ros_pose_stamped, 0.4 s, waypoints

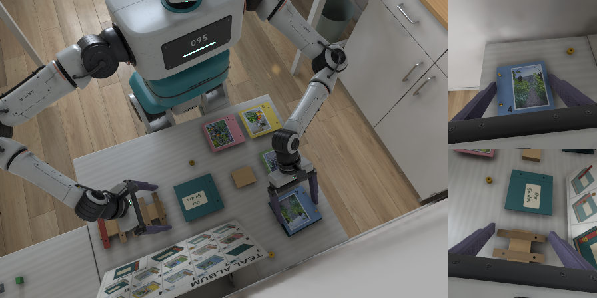R 368 -290 27, 9 54 -84, 98 -17 0, 128. L 603 78 28, 59 -5 -81, -8 -100 0, 124. Base. Camera 681 -284 1024, -34 25 -90, 54 84 3
right_pose: {position: {x: 0.3677, y: -0.2897, z: 0.0273}, orientation: {x: -0.735, y: -0.616, z: -0.217, w: 0.183}}
right_gripper: {position: 0.1280}
left_pose: {position: {x: 0.6034, y: 0.0775, z: 0.0282}, orientation: {x: 0.950, y: -0.039, z: 0.309, w: 0.014}}
left_gripper: {position: 0.1239}
base: {forward: 0.0000, left: 0.0000, turn_left: 0.000}

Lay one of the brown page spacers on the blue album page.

right_pose: {position: {x: 0.3678, y: -0.2897, z: 0.0272}, orientation: {x: -0.735, y: -0.616, z: -0.217, w: 0.183}}
right_gripper: {position: 0.1060}
left_pose: {position: {x: 0.5946, y: 0.0703, z: 0.0205}, orientation: {x: 0.950, y: -0.039, z: 0.310, w: 0.014}}
left_gripper: {position: 0.1140}
base: {forward: 0.0000, left: 0.0000, turn_left: 0.001}
